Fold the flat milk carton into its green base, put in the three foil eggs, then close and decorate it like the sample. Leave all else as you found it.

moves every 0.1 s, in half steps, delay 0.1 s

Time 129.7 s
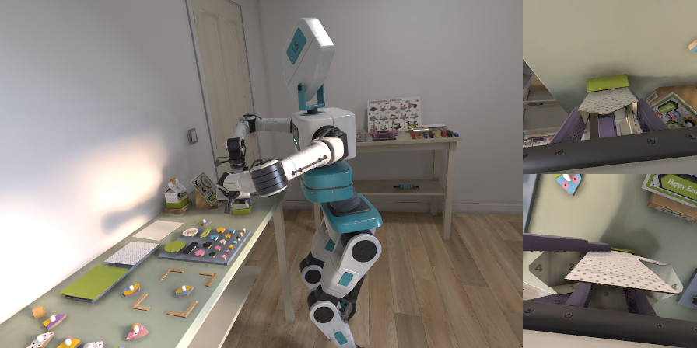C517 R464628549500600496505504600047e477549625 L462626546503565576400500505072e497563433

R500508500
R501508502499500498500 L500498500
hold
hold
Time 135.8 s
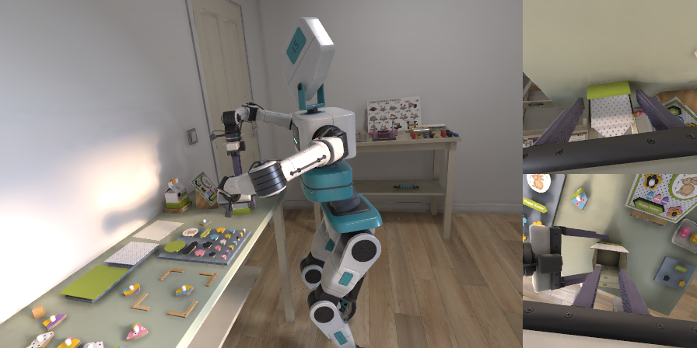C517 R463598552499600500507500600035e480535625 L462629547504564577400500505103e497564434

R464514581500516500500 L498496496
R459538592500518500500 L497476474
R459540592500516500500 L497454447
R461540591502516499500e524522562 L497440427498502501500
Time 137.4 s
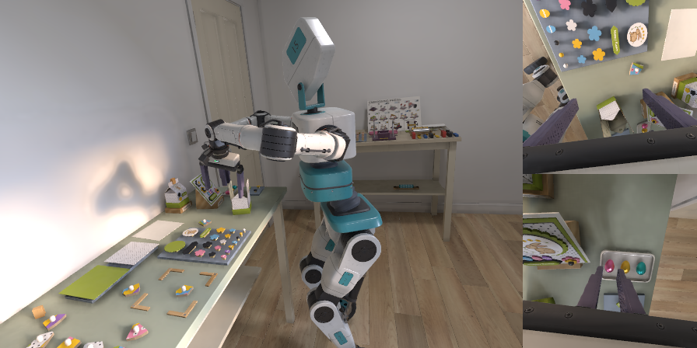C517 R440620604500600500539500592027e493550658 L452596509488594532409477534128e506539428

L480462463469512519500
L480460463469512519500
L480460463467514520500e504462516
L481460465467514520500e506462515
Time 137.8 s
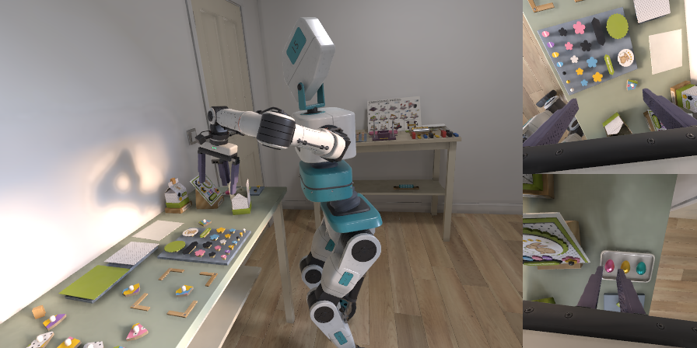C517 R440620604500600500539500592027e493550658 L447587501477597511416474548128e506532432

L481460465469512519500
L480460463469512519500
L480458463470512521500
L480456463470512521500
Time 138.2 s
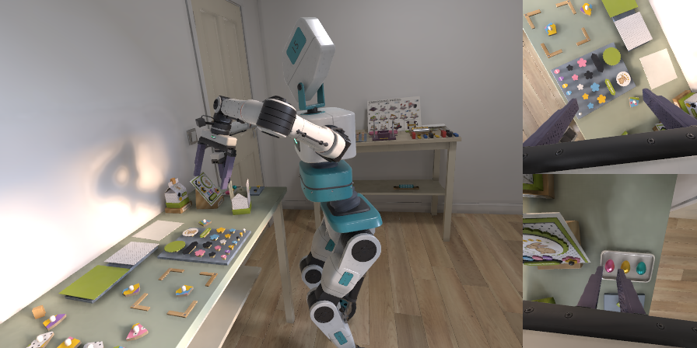C517 R440620604500600500539500592027e493550658 L443579493463593492426476562128e507525435

L480456463469512519500
L479456466467512520500
L479456466467512520500
L479456466469512519500
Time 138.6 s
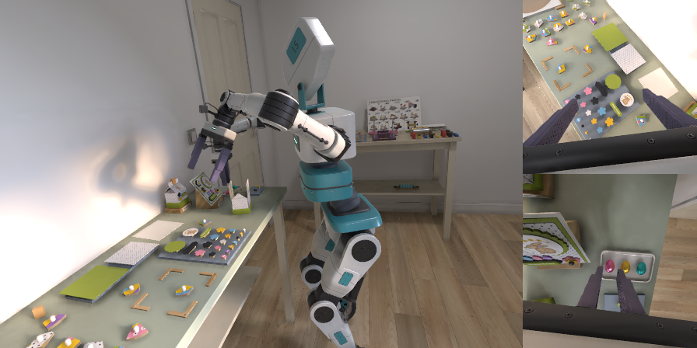C517 R440620604500600500539500592027e493550658 L439569485448582475435481574128e509520436

L480454467469512519500e518482499
L482458471473512517500
L485464476476510515500
L491480484487504509500
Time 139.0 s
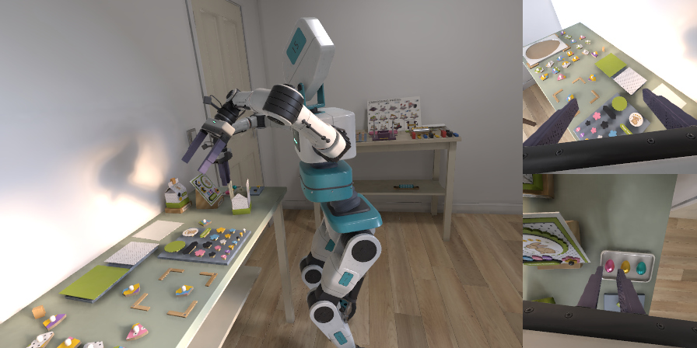C517 R440620604500600500539500592027e493550658 L435559479436568465444490583128e512517436

hold
hold
hold
R499526498500498500500e500502500
R499550498500496500500
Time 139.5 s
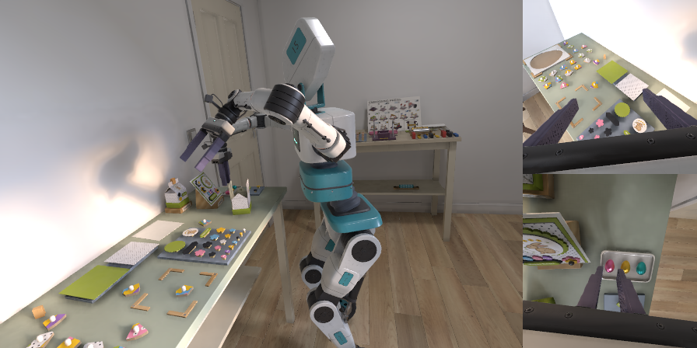C517 R440620604500600500539500592027e493550658 L434558477433565463445492583128e513517436

R500556500500496500500
R500550500
R502530499 L500500500
hold
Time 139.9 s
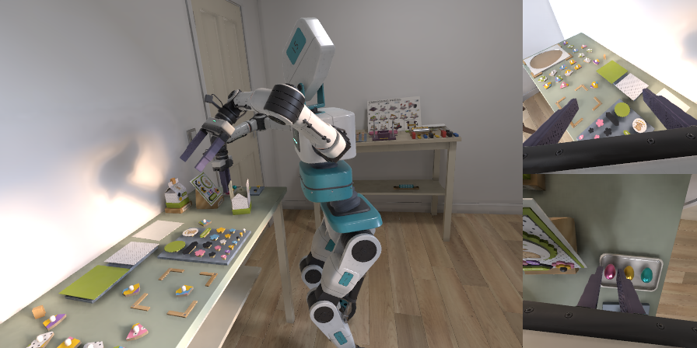C517 R440631604500600500537500593027e492553657 L434558477433565463445492583128e513517436

hold
R500500500500500500497
hold
R500500500500500500496
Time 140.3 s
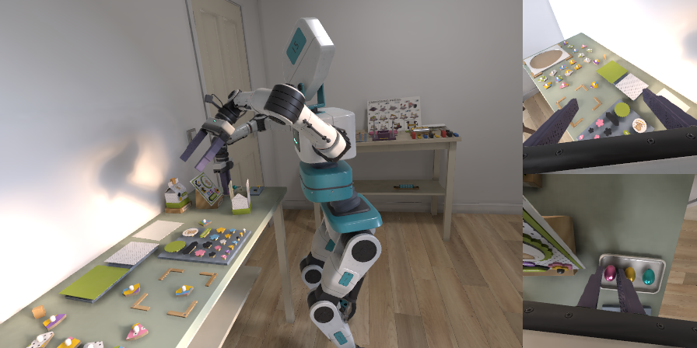C517 R440632604500600500537500593025e492554657 L434558477433565463445492583128e513517436

hold
R500500500500500500497
hold
hold
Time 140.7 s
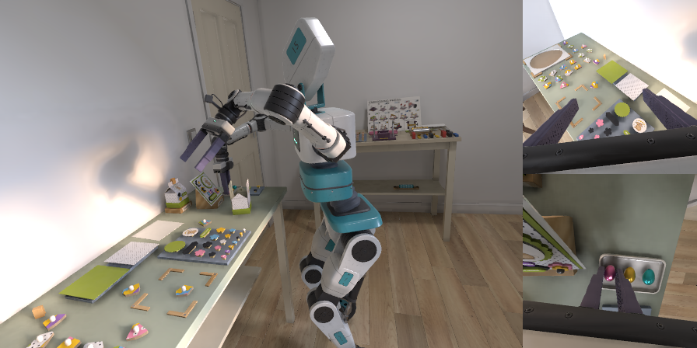C517 R440632604500600500537500593022e492554657 L434558477433565463445492583128e513517436

hold
R499468498
R500436496
R507424476500496500500
R518428449500492500500
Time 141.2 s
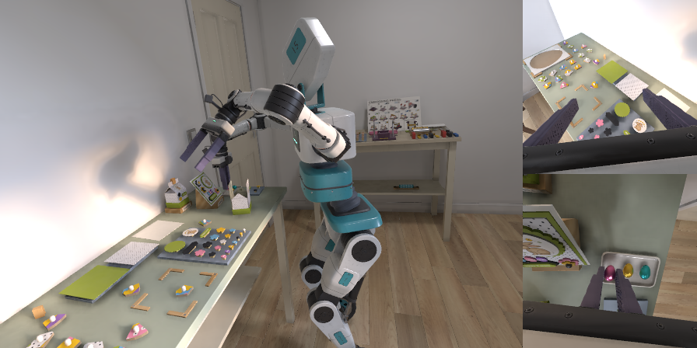C517 R440623603500600500536500593022e492551657 L434558477433565463445492583128e513517436

R524438426502488499500
R525448416502486499500
R528454412500486500500e474468451
R528454412500486500500e477466449
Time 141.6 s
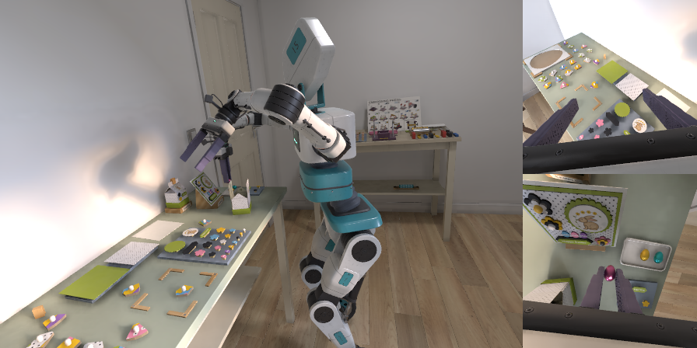C517 R445610587500600501528500596022e488545650 L434558477433565463445492583128e513517436

R530454411500486500500e477470444
R528454412499486498500e480472441
R528454412499486498500
R528456412500486500500
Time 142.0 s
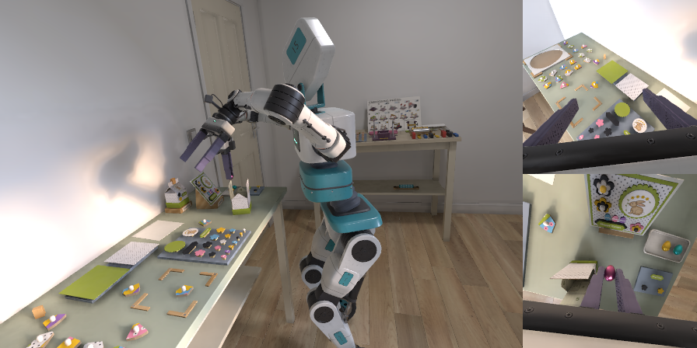C517 R451600568500600501517499598022e483538638 L434558477434565463445492583128e513517436

R530462411498486501500
R526476418497486499500
R516526446
R507576476500496500500
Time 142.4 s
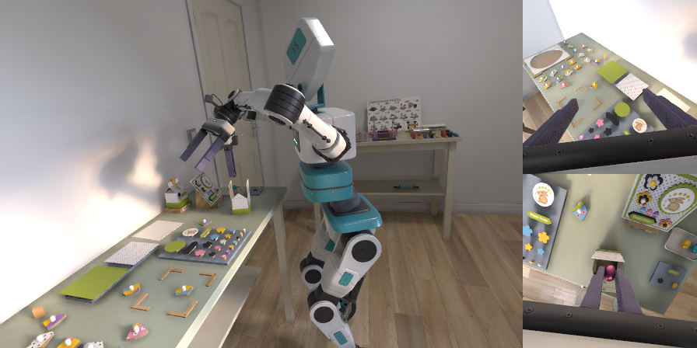C517 R457594550500600500507500600022e480533623 L434558477433565463445492583128e513517436

R502602495
R500604500
R500602500e491544505
R500598500e493538499
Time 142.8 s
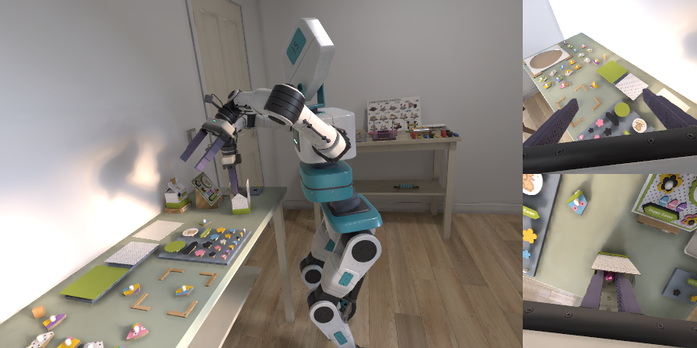C517 R458615548500600501506499600022e477543621 L434558477433565463445492583128e513517436

R500582500e494536497
R500560500498500501506
R500530500
hold
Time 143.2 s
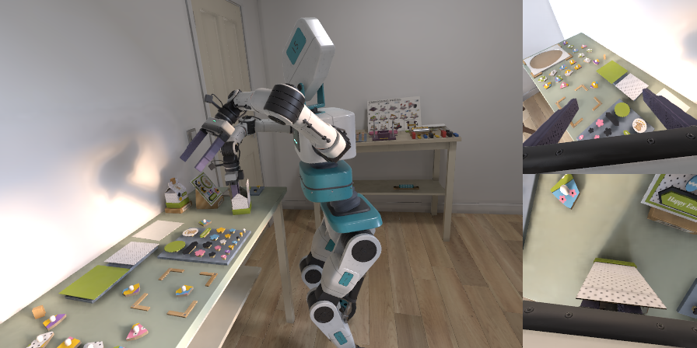C517 R458631548500600500506500600023e475550620 L434558477433565463445492583128e513517436

hold
hold
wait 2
R500466500
R500430500
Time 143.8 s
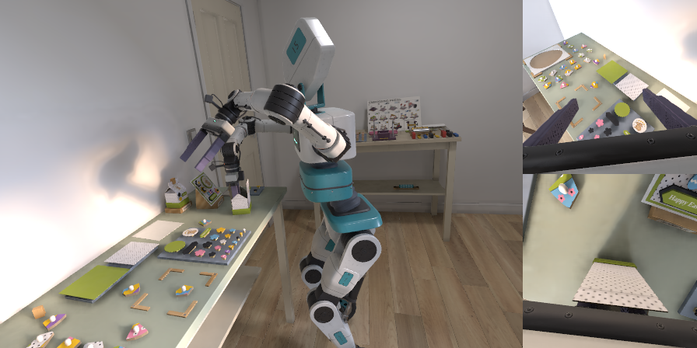C517 R458631549500600500506500600028e475551621 L434558477433565463445492583128e513517436

R500404500
R500394500
R500390500
R498396505
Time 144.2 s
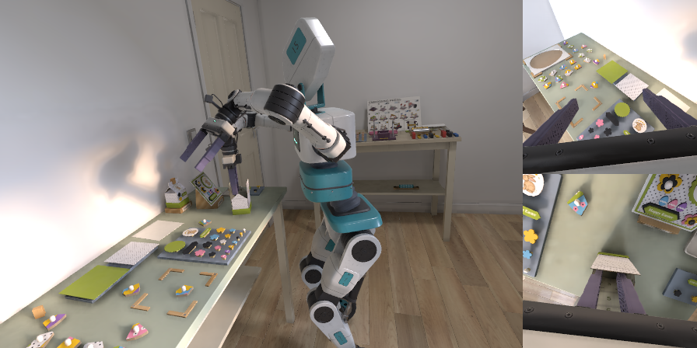C517 R458609548500600500506500600028e477542621 L434558477433565463445492583128e513517436

R493420529502502499500
R487452557502506499500
R481492583500510500500
R478524598500512500500e522512579
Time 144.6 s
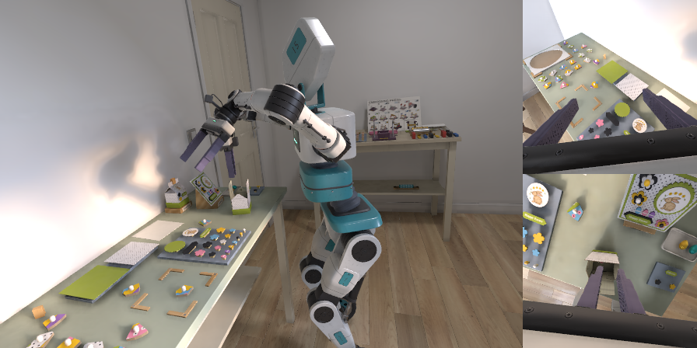C517 R456595557500600500509500600028e480535626 L434558477433565463445492583128e513517436

R476538604500512500500
R477538601500510500500
R477540601502510499500
R475538602502512499500
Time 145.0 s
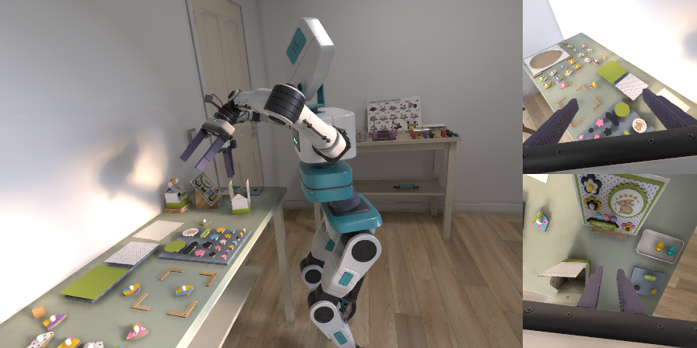C517 R451602579500600499518501598028e486539644 L434558477433565463445492583128e513517435

R477538601502512499500
R477538601500510500500
R477538601500510500500e538518550
R479538595503510501500
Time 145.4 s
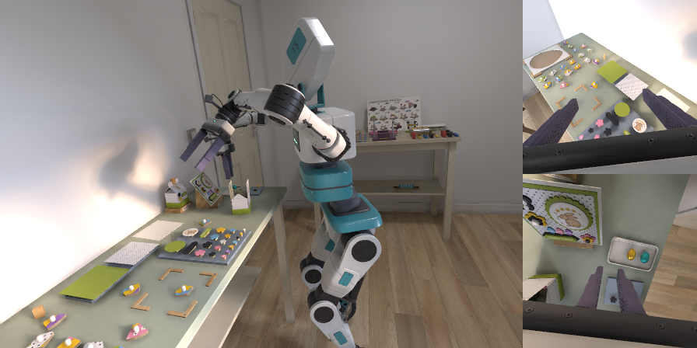C517 R446611601500600499526501597028e493546657 L434558477433565463445492583128e513517435

R485542565503508501500
R494544531
R497528511
hold
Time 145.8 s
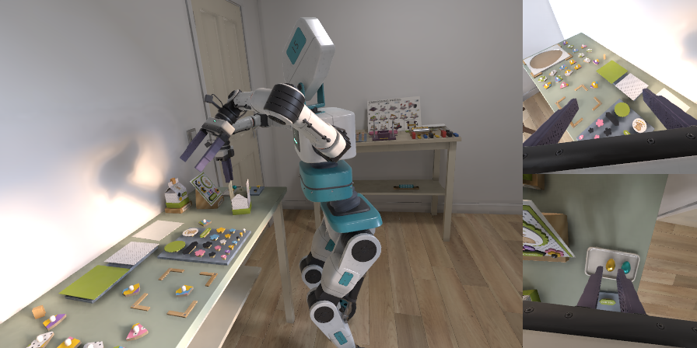C517 R443620613500600500530500595028e498549663 L434558477433565463445492583128e513517435

hold
hold
R499500498
hold
R499500498
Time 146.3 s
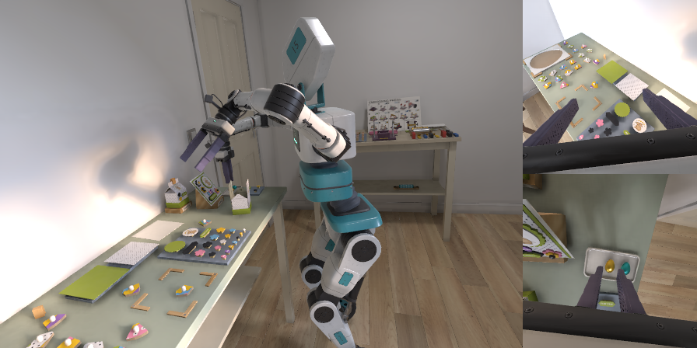C517 R443620613500600500530500595028e498550663 L434558477433565463445492583128e513517436

hold
hold
hold
R500524500498504501500
R501548502498508501500
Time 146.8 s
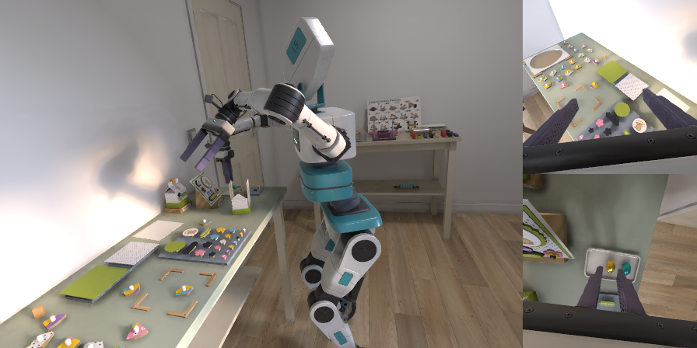C517 R442620613500600500530500595028e498550663 L434558477433565463445492583128e513517436

R501556502
R500548500500502500500
R502528499
R500510500
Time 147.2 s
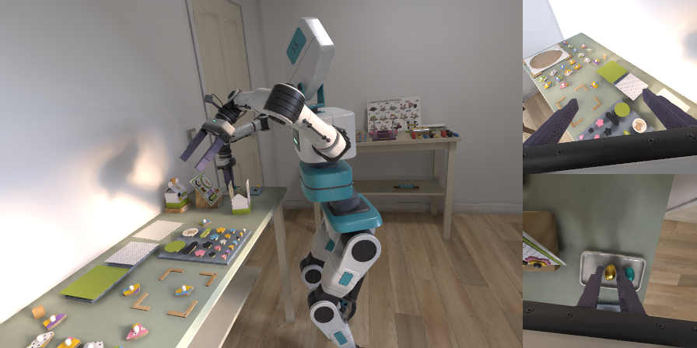C517 R443631613500600500534500594028e498554664 L434558477433565463445492583128e513517436

hold
R500500500500500500497
R500498500500500500496
hold
hold
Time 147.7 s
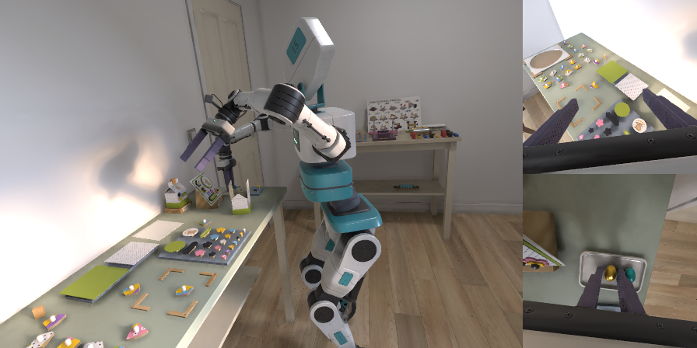C517 R443632613500600500534500594028e498555664 L434558477433565463445492583128e513517436

R500500500500500500497
hold
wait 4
R501500502
hold
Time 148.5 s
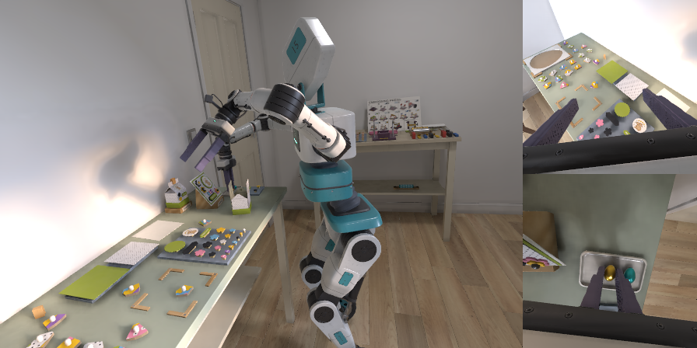C517 R443632613500600500534500594022e498555664 L434558477433565463445492583128e513517436

hold
hold
R500466500
R502434495
R512422467500496500500e495466491
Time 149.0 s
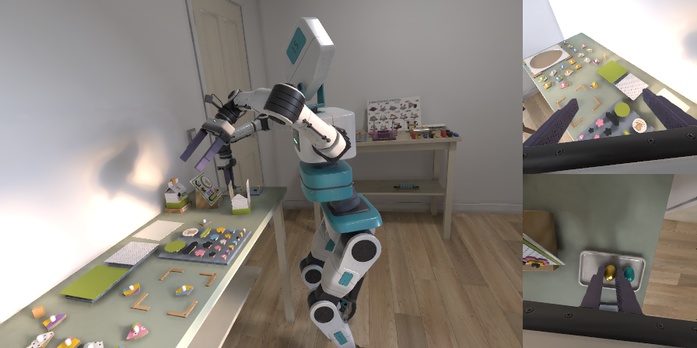C517 R443629613500600500534500594022e498554664 L434558478433565463445492583128e513517436

R522430439500492500500e483462477
R529440419500490500500
R533450410500488500500
R533456405499488498500
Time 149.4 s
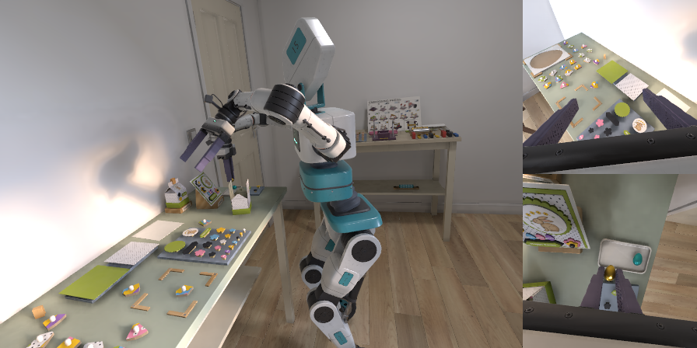C517 R447614602499600500529500596022e495547660 L434558477433565463445492583128e513517436

R533456405499488498500
R533456405500488500500
R533456405500488500500e470464436
R533456405499488498500
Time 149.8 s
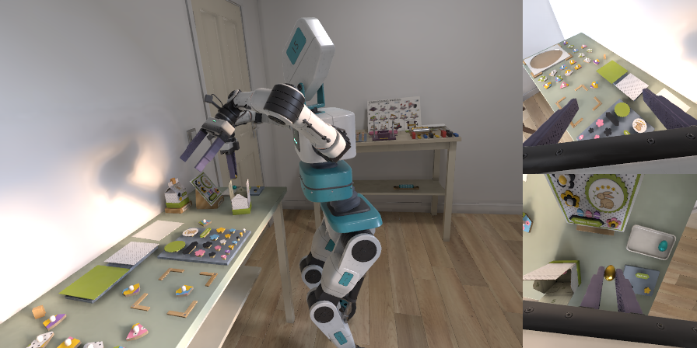C517 R454604581499600500520500598022e488541648 L434558477433565463445492583128e513517436

R533456405499488498500
R533456405498488501500
R533466410498488501500
R524514430497492499500
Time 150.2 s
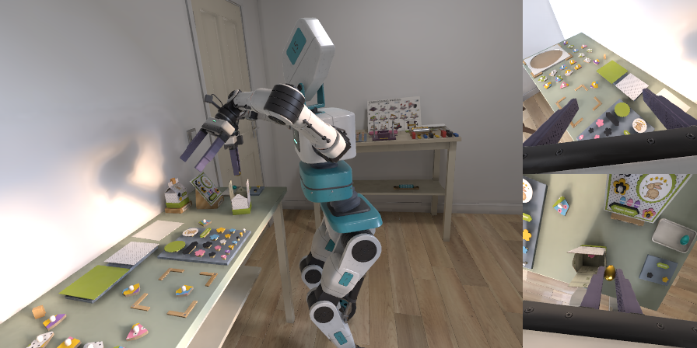C517 R462594561500600500511500599022e483534632 L434558477434565463445492583128e513517436

R515564456499494498500
R506596481e484538488
R502606495e487546500
R500610500498500501500e488550504
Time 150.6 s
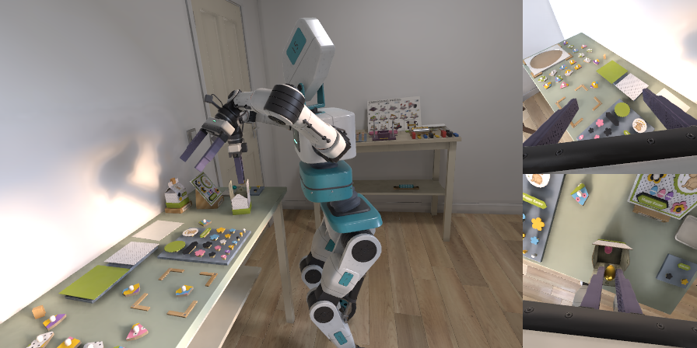C517 R466605550500600500506500600022e479537624 L434558477433565463445492583128e513517436

R498606501
R500588500
R500564500500500500506
R500534500
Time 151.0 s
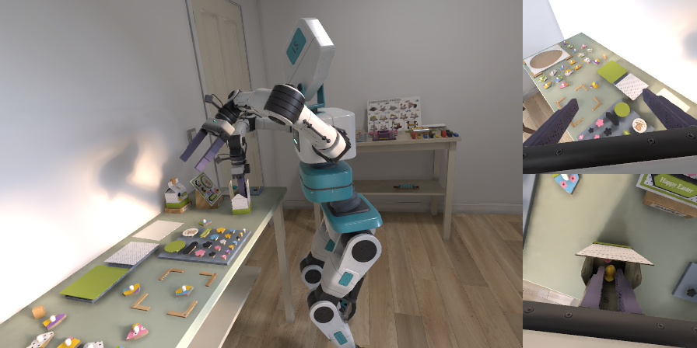C517 R466627550500600500506500600022e476548623 L434558477433565463445492583128e513517436

hold
hold
hold
hold
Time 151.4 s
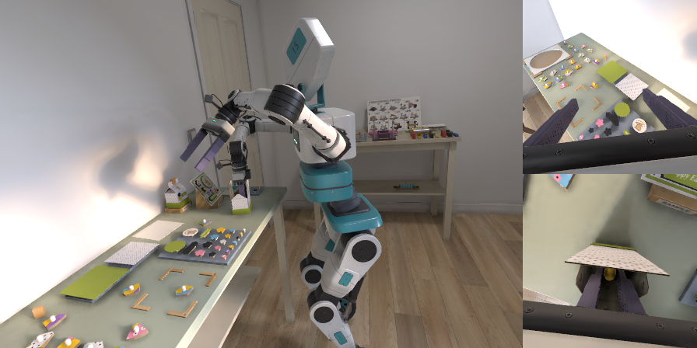C517 R466631550500600500506500600028e476550623 L434558477433565463445492583128e513517436

R500468500
R500432500
R500406500
R501398502500500500500
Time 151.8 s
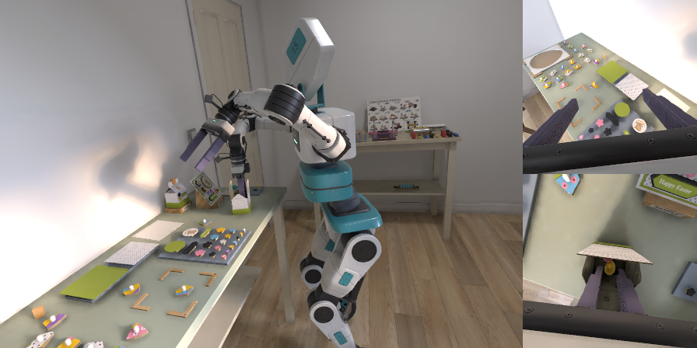C517 R466621550500600500507500600028e477547624 L434558477433565463445492583128e513517436

R500394500
R500396504e514448501
R495414525500502500500e518456517
R486440550500506500500e519474540
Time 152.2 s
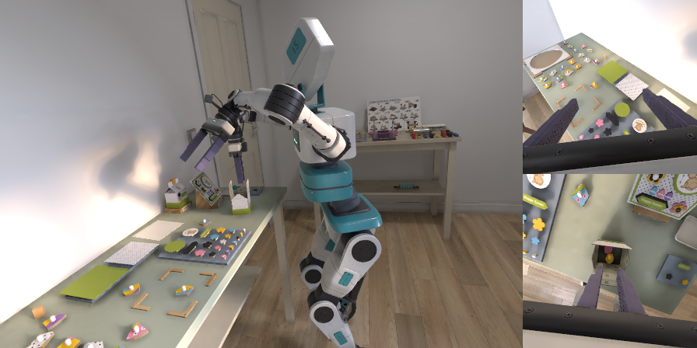C517 R465599551500600499507501600028e479536625 L434558477433565463445492583128e513517436

R480482577500510500500e521500564
R475518593502512499500e523516576
R473534598502512499500
R473534598500510500500
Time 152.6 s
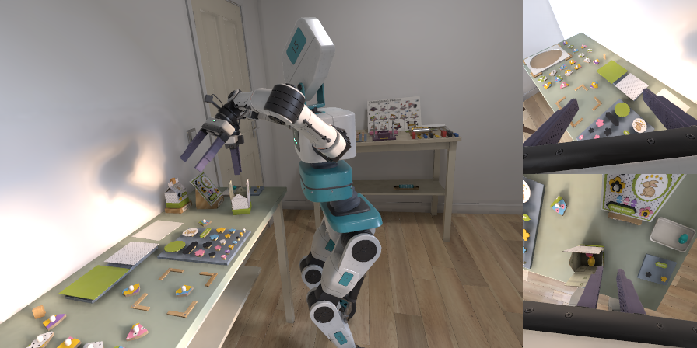C517 R461597568500600499514501599028e484535637 L434558477433565463445492583128e513517435

R474534600500510500500
R474534600502512499500
R473534598502512499500
R473534598502512499500e540520553
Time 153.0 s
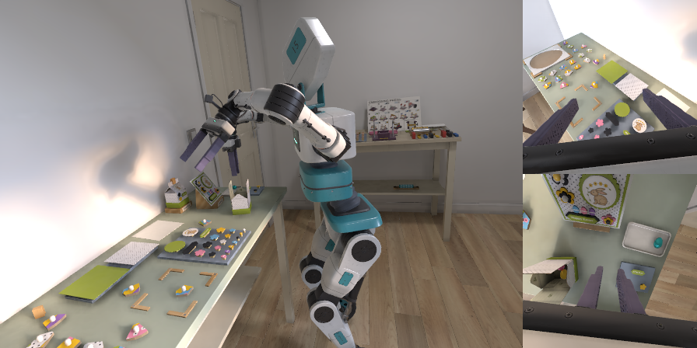C517 R455604590500600499522501597028e491541654 L434558478433565463445492583128e513517435

R474532600501512502500e543518550
R473530598501512502500e542518545
R473532598502512499500
R476534590502510499500
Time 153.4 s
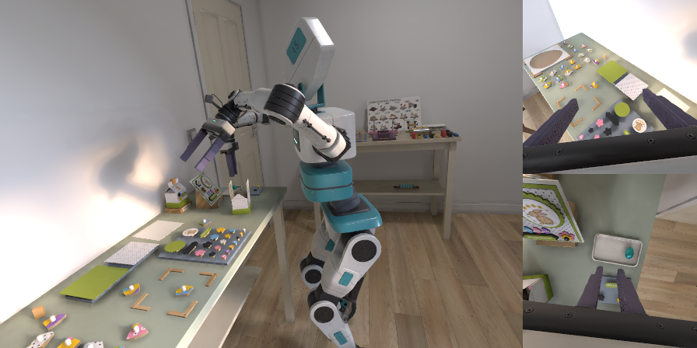C517 R449611611500600499531501595028e500546665 L434558477433565463445492583128e513517435

R485540560500506500500
R493544529501504502500
R496528509
R499510503
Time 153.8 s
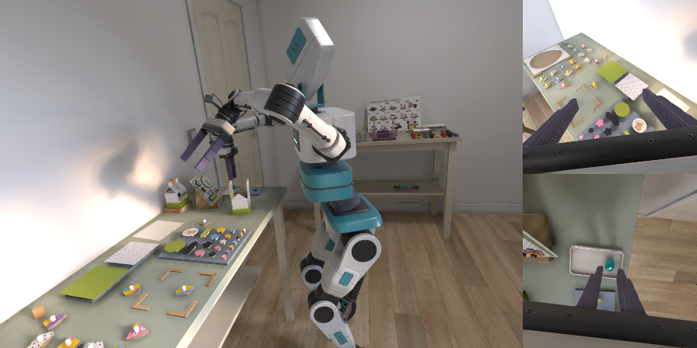C517 R446620622500600499535501594028e505551669 L434558478433565463445492583128e513517436

R500500500
hold
hold
hold
R499524498500498500500
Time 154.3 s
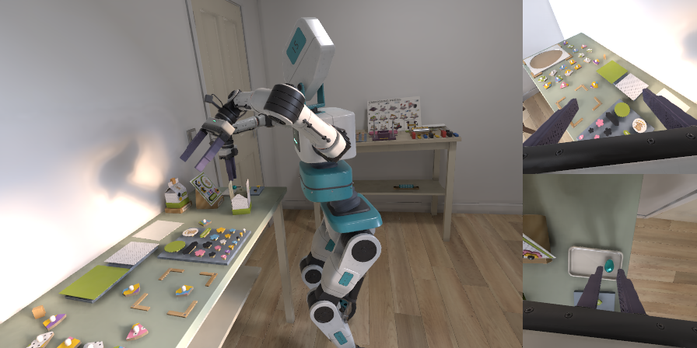C517 R446620623500600500536500593028e505551669 L434558477433565463445492583128e513517436

R498548496500494500500
R499556498
R500548500
R500528500500500500500
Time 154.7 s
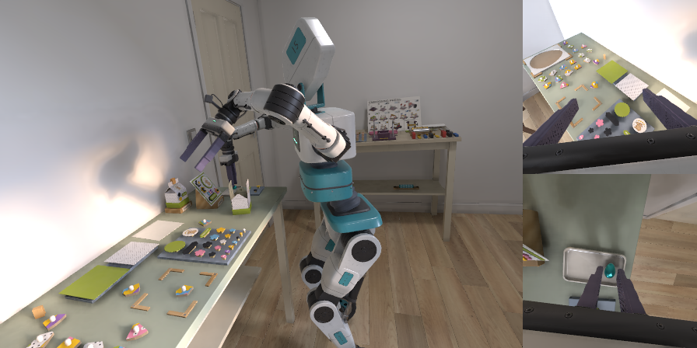C517 R446629622500600500533500594028e504554669 L434558477433565463445492583128e513517436

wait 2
R500500500500500500497
hold
R500500500500500500496
hold
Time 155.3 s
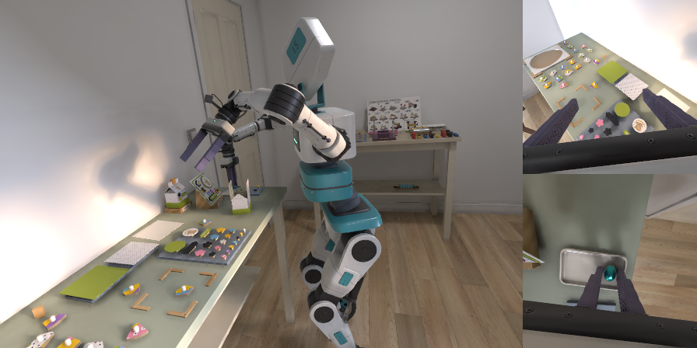C517 R446632622500600500533500594028e504555669 L434558477433565463445492583128e513517436

R500500500500500500497
hold
hold
hold
R502466499
